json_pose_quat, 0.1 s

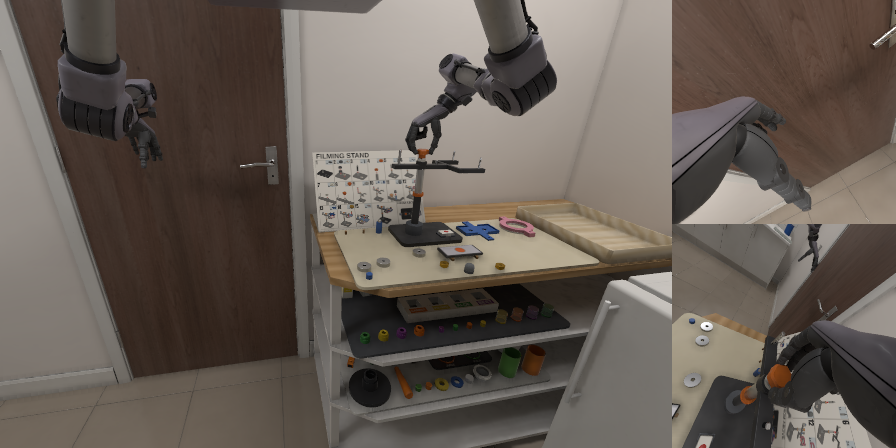R 451 -418 309, 0 0 -100, 27 96 0, 32, tips 15 22 124, 22 68 125, 5 68 125, -11 40 61, -27 38 55. L 593 425 272, 0 0 -100, -100 0 0, 96, tips 15 12 123, 26 -105 124, 5 -106 125, -16 -106 122, -40 -102 103. Base. Camera -480 37 471, 91 -17 -38, -19 -98 1
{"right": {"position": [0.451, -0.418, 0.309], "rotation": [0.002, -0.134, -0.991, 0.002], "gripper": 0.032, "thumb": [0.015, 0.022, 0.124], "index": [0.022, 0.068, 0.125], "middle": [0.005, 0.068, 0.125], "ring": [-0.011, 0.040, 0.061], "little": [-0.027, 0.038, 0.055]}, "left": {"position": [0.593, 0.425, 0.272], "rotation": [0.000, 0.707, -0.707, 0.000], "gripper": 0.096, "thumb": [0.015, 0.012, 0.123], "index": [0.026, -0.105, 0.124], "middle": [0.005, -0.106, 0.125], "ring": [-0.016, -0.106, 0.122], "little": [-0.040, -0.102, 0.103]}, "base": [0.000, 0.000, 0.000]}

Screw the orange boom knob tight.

{"right": {"position": [0.451, -0.417, 0.308], "rotation": [0.002, -0.362, -0.932, 0.001], "gripper": 0.017, "thumb": [0.016, 0.030, 0.122], "index": [0.022, 0.064, 0.124], "middle": [0.005, 0.062, 0.123], "ring": [-0.011, 0.041, 0.058], "little": [-0.027, 0.038, 0.054]}, "left": {"position": [0.592, 0.425, 0.272]}}
